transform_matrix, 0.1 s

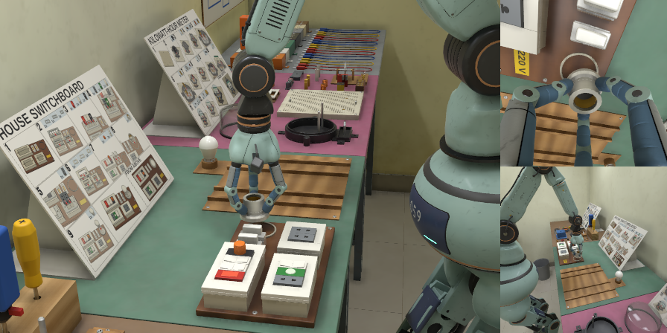R 377 -73 63, 1 -1 -100, 77 -64 2, 34, tips 0 -24 147, 22 12 148, -22 13 148. Base. Camera 613 1020 611, -19 -90 -39, -98 22 -3
matrix: 0.641 0.768 0.014 0.377 0.768 -0.641 -0.013 -0.073 -0.001 0.019 -1.000 0.063; gripper: 0.034; thumb: 0.000 -0.024 0.147; index: 0.022 0.012 0.148; middle: -0.022 0.013 0.148
base: 0.000 0.000 0.000

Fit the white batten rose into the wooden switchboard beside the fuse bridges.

matrix: 0.641 0.767 0.010 0.372 0.767 -0.641 -0.009 -0.061 -0.001 0.014 -1.000 0.050; gripper: 0.019; thumb: 0.000 -0.011 0.141; index: 0.005 0.004 0.140; middle: -0.003 0.002 0.139
